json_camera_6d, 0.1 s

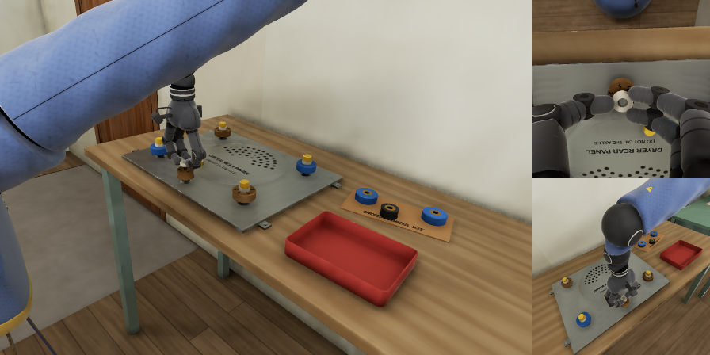R -213 -35 975, -6 89 46, -66 -38 65, 15, tips 0 -20 158, 15 18 160, -15 17 160. Base. Camera 466, 6 -89 -45
{"arm": {"position": [-0.213, -0.035, 0.975], "rotation": [-0.751, 0.263, -0.606, -0.658, -0.376, 0.652], "gripper": 0.015, "thumb": [0.000, -0.020, 0.158], "index": [0.015, 0.018, 0.160], "middle": [-0.015, 0.017, 0.160]}, "base": [0.000, 0.000, 0.000]}

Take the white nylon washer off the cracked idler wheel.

{"arm": {"position": [-0.206, -0.049, 0.971], "rotation": [-0.751, 0.263, -0.606, -0.658, -0.375, 0.653], "gripper": 0.000, "thumb": [0.000, -0.014, 0.155], "index": [0.015, 0.010, 0.156], "middle": [-0.015, 0.011, 0.157]}, "base": [0.000, 0.000, 0.000]}
